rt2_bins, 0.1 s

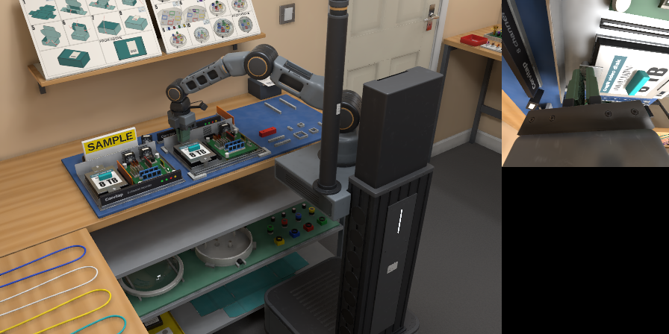R 522 367 924, 0 -1 -100, -95 -30 1, 7. Base. Camera -1029 1065 1810, 72 -46 -52, -55 -83 -2

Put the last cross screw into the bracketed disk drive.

0 128 128 128 128 128 83 255 128 128 128
